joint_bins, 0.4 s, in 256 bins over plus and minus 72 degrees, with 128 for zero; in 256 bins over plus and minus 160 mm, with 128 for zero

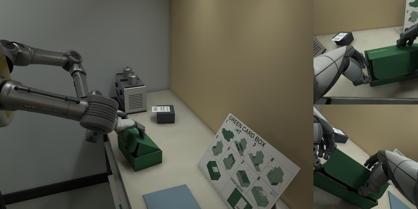R joints 74 40 -114 113 0 -69 122, 613 -53 944, 29 5 -95, 94 14 30, 75, tips 11 5 134, 25 96 136, 7 96 136, -11 93 131. L joints 59 48 -98 114 10 -60 138, 590 80 910, 7 -42 -90, -95 -31 7, 32, tips 14 -26 134, 25 -74 136, 7 -75 135, -12 -76 132. Torso joints 843. Base. Camera 376 -1119 1651, 29 85 -43, 95 -32 -1

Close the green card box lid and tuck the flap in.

129 126 127 121 129 135 128 184 128 128 128 128 128 128 128 128 128 128 128 128 128 128 128 128 128 128 128 88 128 128 128 128 128 127 128 128 128 128 128 128 128 128 128 128
